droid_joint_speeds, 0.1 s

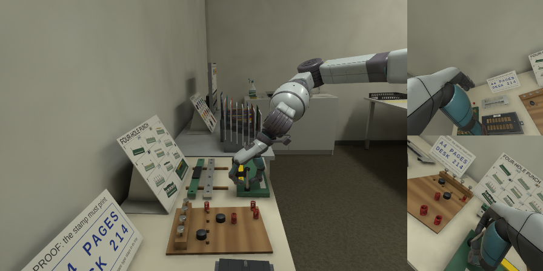R joints 110 70 -108 120 38 -53 73, 656 -321 46, 1 0 -100, 100 -1 1, 8, tips 24 38 133, 26 79 135, 9 54 92. L joints 136 41 -72 100 76 -103 61, 725 149 589, 0 0 -100, -99 -12 0, 119, tips 22 14 152, 30 -130 154, 6 -130 154. Torso joints 450. Camera 868 541 479, -7 -96 -26, -100 8 -4

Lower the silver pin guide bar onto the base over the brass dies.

[0.02, 0.00, 0.02, 0.01, 0.04, -0.02, -0.03, 0.93, 0.000, 0.000, 0.000, 0.000, 0.000, 0.000, 0.000, 0.000, 0.000, 0.00, -0.01, 0.00, -0.01, 0.00, 0.00, 0.00, 0.00, 0.000, 0.000, 0.000, 0.000, 0.000, 0.000, 0.000, 0.000, 0.000, 0.001]
